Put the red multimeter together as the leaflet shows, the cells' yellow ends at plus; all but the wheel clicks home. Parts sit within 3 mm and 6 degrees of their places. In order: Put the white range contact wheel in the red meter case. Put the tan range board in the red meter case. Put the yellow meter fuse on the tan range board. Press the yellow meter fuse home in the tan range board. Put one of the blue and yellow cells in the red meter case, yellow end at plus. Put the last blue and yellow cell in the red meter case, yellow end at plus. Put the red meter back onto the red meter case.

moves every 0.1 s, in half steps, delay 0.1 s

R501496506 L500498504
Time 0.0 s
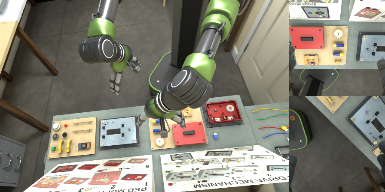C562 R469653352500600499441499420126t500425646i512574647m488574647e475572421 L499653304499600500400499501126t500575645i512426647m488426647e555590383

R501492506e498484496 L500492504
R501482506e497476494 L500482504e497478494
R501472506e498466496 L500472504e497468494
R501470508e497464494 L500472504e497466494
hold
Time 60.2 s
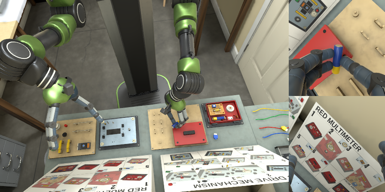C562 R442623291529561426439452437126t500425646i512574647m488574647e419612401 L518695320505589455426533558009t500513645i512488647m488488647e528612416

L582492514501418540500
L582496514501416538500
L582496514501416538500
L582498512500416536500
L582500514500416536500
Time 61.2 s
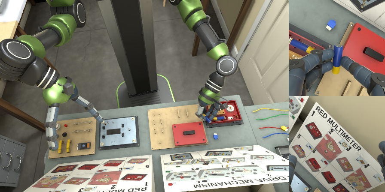C562 R442623291529561426439452437126t500425646i512574647m488574647e419612401 L550695324504593463414484451009t500513645i512488647m488488647e526612424

L582510514502414532500
L580512514502414532500
L580512514502414532500
L582512512502416530500
L580510512504418530500
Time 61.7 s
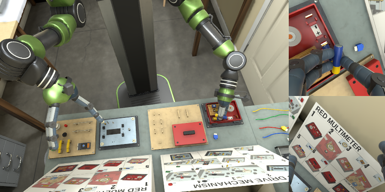C562 R442623291529561426439452437126t500425646i512574647m488574647e419612401 L567697327503594467461470413009t500513645i512488647m488488647e525612423

L570508512503428526500
L556506509502442520500
L533504508501462512500
L517502504
hold
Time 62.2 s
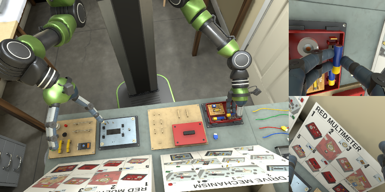C562 R442623291529561426439452437126t500425646i512574647m488574647e419612401 L579699329501595469505469405009t500513645i512488647m488488647e527612421

hold
hold
L500506500506500499500
L500514498510500501500
L500520498510500501500
L498522498
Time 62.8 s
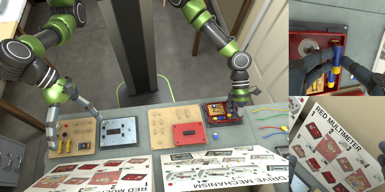C562 R442623291529561426439452437126t500425646i512574647m488574647e419612401 L579700329502596472507472404009t500513645i512488647m488488647e527612420

L498516500
L498510502
hold
hold
hold
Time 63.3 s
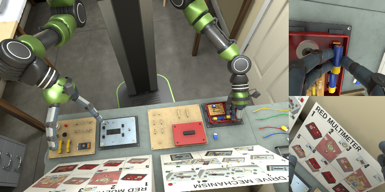C562 R442623291529561426439452437126t500425646i512574647m488574647e419612401 L579703328501597474507474404009t500514645i512488647m488488647e529612418

hold
Lt500496499i500503499m500504499
Lt500499500i500500501m500500501
Lt500501500i500498500m500498500
Lt500502500i500497500m500497500
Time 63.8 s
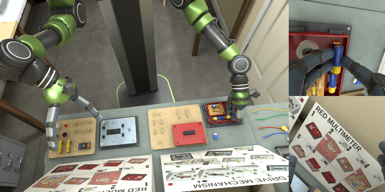C562 R442623291529561426439452437126t500425646i512574647m488574647e419612401 L579703328501597474507474404010t500515646i512488647m488488647e529612418

Lt500502500i500496500m500496500
Lt500502499
Lt500501499
Li500496501m500499500
L498498502504502500500
L498496500508502501500i500495501
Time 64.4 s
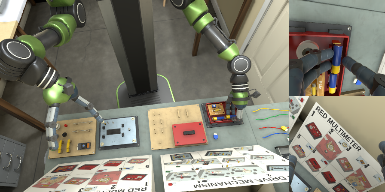C562 R442623291529561426439452437126t500425646i512574647m488574647e419612401 L579703328502597474507474404015t500517645i512486646m488484647e529612418

L500492500512500501500m500499500
L500490498514500500500i500499500
L500488500514500500500i500501500
L500490500514500500500t500500501
L500490500514500500500
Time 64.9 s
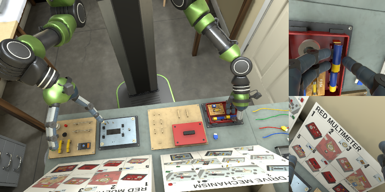C562 R442623291529561426439452437126t500425646i512574647m488574647e419612401 L579702328501598482506482402017t500517645i512482647m488483647e530612417

L498490500514500502500
L498492500512500501500
hold
hold
hold
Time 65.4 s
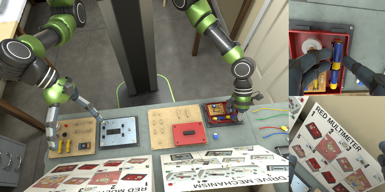C562 R442623291529561426439452437126t500425646i512574647m488574647e419612401 L579701328501600490507490401017t500517646i512483647m488483647e531612415

L500498502
hold
Lt500495500i500505500m500505500
Lt500494500m500506500
L500498502t500494500i500506500m500506500
Lt500494500i500506500m500506500
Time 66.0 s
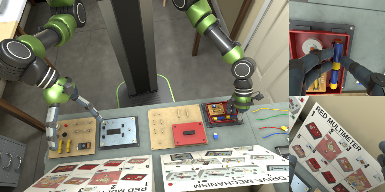C562 R442623291529561426439452437126t500425646i512574647m488574647e419612401 L579701328501600491507491401009t500513646i512487647m488487647e531612415

L500500502t500494500i500506500m500506500
L500506502t500495500i500506500m500506500
L500512502t500497499i500503499m500503499
L500514500t500494497i500505498m500505498
L500518502t500494497
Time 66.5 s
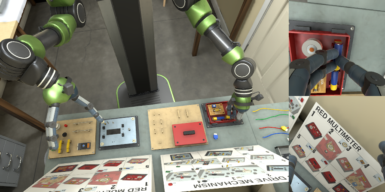C562 R442623291529561426439452437126t500425646i512574647m488574647e419612401 L579702328501600491507491401000t500506646i512494647m488493647e531612415

L500520502
L500520502502500502500
hold
hold
hold
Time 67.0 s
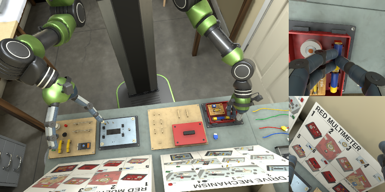C562 R441623291529560426439452437126t500425646i512574647m488574647e419612401 L579703328501600491507491401000t500506645i512493647m488493647e532612414

L498514502500500500500
hold
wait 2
L500490502500500502500t500499500i500500499m500501499
L498468502500500504500t500522504i500479503m500479503
L492448499501500508500t500543503i500461503m500462503
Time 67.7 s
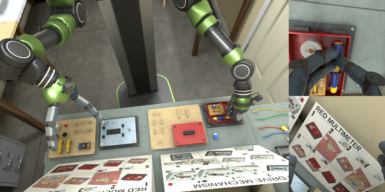C562 R441623291529561426439452437126t500425646i512574647m488574647e419612401 L579703328501600491507491401000t500506645i512493646m488493647e532612414

L483438496501500510500t500546501i500456502m500456501
L469448492502500514500t500536496i500464497m500464496
L456464487502500514500
L450480484502500516500t500509498
L447492482502502516500m500496499
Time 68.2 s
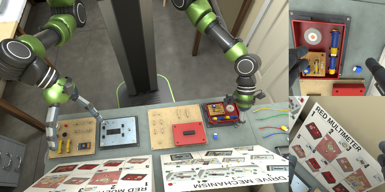C562 R442623291529561426439452437126t500425646i512574647m488574647e420612401 L575694327494599492507492401098t500558646i512443648m488444648e530612416

L449496480502502516500
L449496480502502514500
L449496482502500514500
L448496484502500514500
L448498484500500516500
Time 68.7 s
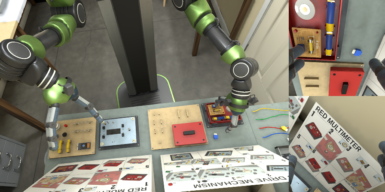C562 R442623291529561426439452437126t500425646i512574647m488574647e419612401 L565693323484598493507495400105t500562646i512440647m488440646e531612415

L447498482500500516500
L449500482500500516500
L449500482502500516500
L449500482502502516500
L447498482502502516500
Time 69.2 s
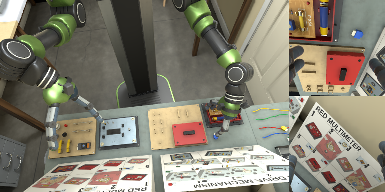C562 R442623291529561426439452437126t500425646i512574647m488574647e419612401 L554692319474596494508496400105t500562646i512440647m488440646e531612413

L447498482500502514500
L447498482500500514500
L447500482502500514500
L447502482502500516500
L447502482502500516500
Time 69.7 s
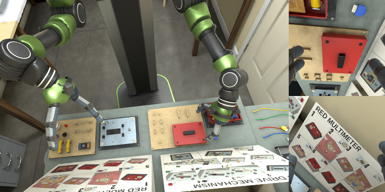C562 R442623291529561426439452437126t500425646i512574647m488574647e419612401 L544692315464593495507498400105t500562646i512440647m488440646e532612411

L449502482500500516500
L452500484500500514500
L458500485499500512500
L471500491501500508500
L483500496
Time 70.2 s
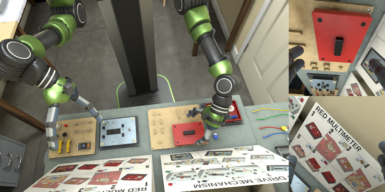C562 R442623291529561426439452437126t500425646i512574647m488574647e419612401 L533693311455589496507500400105t500562646i512440647m488440646e532611407

hold
hold
hold
L498514500499502494500
L496530500501502488500
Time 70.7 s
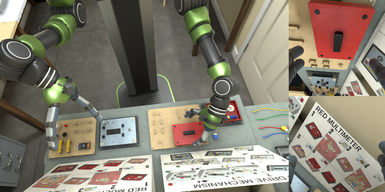C562 R442623291529561426439452437126t500425646i512574647m488574647e419612401 L531693311453588497507500400105t500562646i512440647m488440646e532611407

L492544501500502484500
L492550501500500482500
L492548501500500486500
L496542502501500490500
L498534502
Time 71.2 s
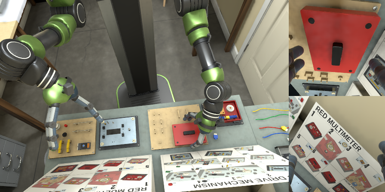C562 R442623291529561426439452437126t500425646i512574647m488574647e419612401 L530702310462593497506500400105t500562646i512440647m488440646e532611405

L500528502
hold
hold
L498502502
hold
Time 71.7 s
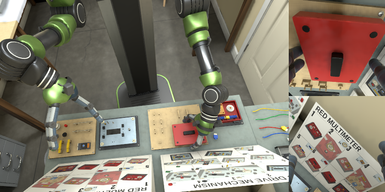C562 R442623291529561426439452437126t500425646i512574647m488574647e419612401 L530706310464593498506500400105t500562646i512440647m488440646e532610402

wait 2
Lt500496500i500504500m500505500
Lt500489500i500512500m500512500
Lt500489500
Lt500496500i500503500m500504500
Lt500484501i500511501m500512501
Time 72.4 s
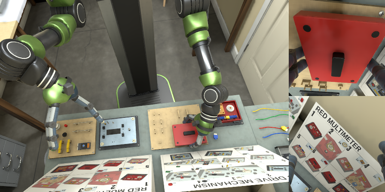C562 R442623291529561426439452437126t500425646i512574647m488574647e419612401 L530707310464593498506500400092t500556645i512446646m488447646e532610402

Lt500470498i500521500m500522500
Lt500464496i500527499m500527499
hold
Lt500464495i500530498m500531498
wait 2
L500476502
L504454503
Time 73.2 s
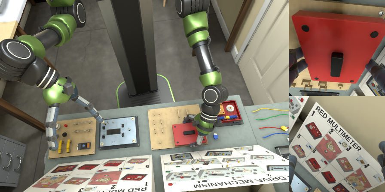C562 R442623291529561426439452437126t500425646i512574647m488574647e419612401 L530706310464593498506500400089t500553645i512446646m488447646e532610402

L518436512
L539432525
L572450544
L602470560
L622492572
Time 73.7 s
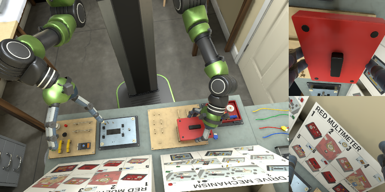C562 R441623291529561426439452437126t500425646i512574647m488574647e419612401 L537696314464593497507500400089t500553645i512446646m488447646e531611409

L630502577
L630508577
L628510575500502502500
L611510565
L589508554
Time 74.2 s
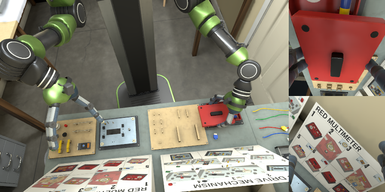C562 R442623291529561426439452437126t500425646i512574647m488574647e419612401 L563696329463593497506499400089t500553645i512446646m488447646e533612412

L557506535
L528502519500500498500
hold
hold
hold
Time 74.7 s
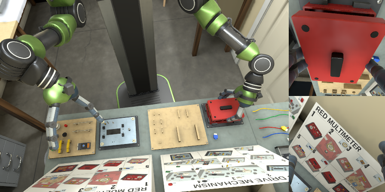C562 R442623291529561426439452437126t500425646i512574647m488574647e419612401 L572698334463593497506499400089t500553645i512446646m488447646e537611411

L498510502502500500500
L498520502504500500500
L498524502
L498522502
hold
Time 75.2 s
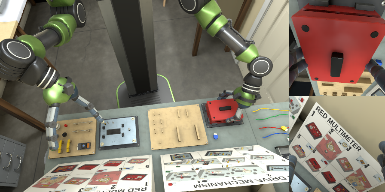C562 R442623291529561426439452437126t500425646i512574647m488574647e419612401 L572700335463593499506501400089t500553645i512446646m488447646e538611410

L500506502
hold
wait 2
L500504502
L500510500
L500516500
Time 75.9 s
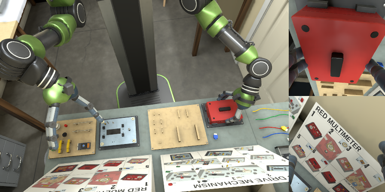C562 R442623291529561426439452437126t500425646i512574647m488574647e419612401 L572702335463593499506501400089t500553645i512446646m488447646e538611409

L498520502
L498522502
L500524502
hold
L500520502t500466496i500530499m500530499
